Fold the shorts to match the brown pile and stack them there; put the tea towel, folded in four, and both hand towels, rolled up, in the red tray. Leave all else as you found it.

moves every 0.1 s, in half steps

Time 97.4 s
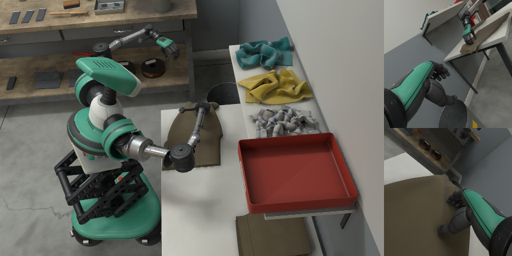C548 R492863588501600500494500600067t515505625i521587625m504588625r488588621l473589609e475808482 L451849703536587466437550559057t515489624i521417625m504417625r487416622l473415609e357820685

R499502496t500505500i500497500m500498500r500495500l500496500
R499496498496500501500t501513499i500493500m500496500l500497500
R500486500t501520498i500489500m500494500l499500499
R501476504494500500500t501516498m500494499r500497500l499500498
R501468508491500499500i500491499m500492499r500492500l499496498
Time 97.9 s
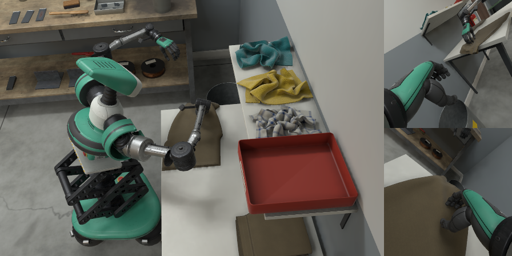C548 R492859588500600496494504600041t516524624i521577625m504583625r488583621l473582611e475807483 L451849703536587466437550559057t515489624i521417625m504417625r487416622l473415609e357820685

R501470515487500500500t499485501i500508500m500502500r500503500l500503499
R500476519483500499500t499481501i500512500m500507501r500507500l499509499
R501488515
R499494504496500499500m500504500
Rl500501500
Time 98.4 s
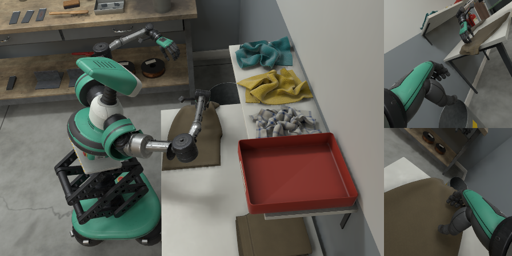C548 R492856590501599487494513599066t515507624i521588625m504588626r488588621l472590609e477802490 L451850703536587466437550559057t515489624i521417625m504417625r487416622l473415609e357820685

hold
R500500500
Rl500501500
hold
hold
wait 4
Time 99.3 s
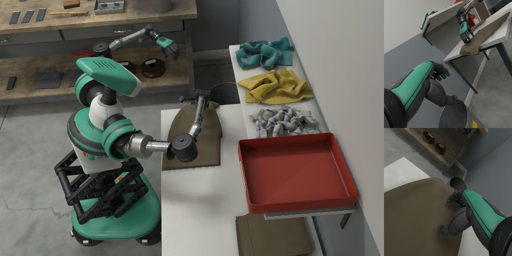C548 R492855590501599488494513599067t515506624i521588625m504588625r488588621l472591609e477802490 L451849703536587466437550559057t515489624i521417625m504417625r487416622l473415609e357820685

R499504503504500501500
R498512507509500501500
R499520511515500499500
R499526511517500501500
R498526507513500500500
